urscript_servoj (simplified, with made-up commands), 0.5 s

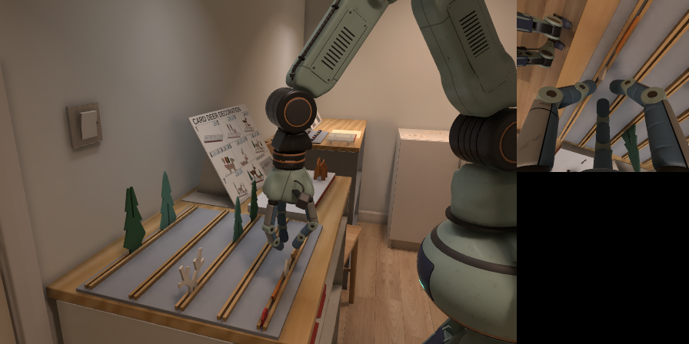R joints -28 18 121 -6 35 34, 345 192 92, 0 0 -100, 100 -2 0, 21, tips 0 -18 147, 16 10 147, -16 9 147. Torso joints 285. Base. Camera 205 824 422, 29 -91 -29, -95 -30 0
servoj([-0.4918, 0.3133, 2.1167, -0.1058, 0.6054, 0.5967])
rq_move(218)
set_thumb([0.000, -0.018, 0.147])
set_index([0.016, 0.010, 0.147])
set_middle([-0.016, 0.009, 0.147])
set_torso([0.285])
set_base([0.000, 0.000, 0.0000])

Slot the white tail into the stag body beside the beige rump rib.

servoj([-0.4929, 0.3378, 2.1179, -0.1015, 0.5763, 0.5974])
rq_move(217)
set_index([0.017, 0.010, 0.147])
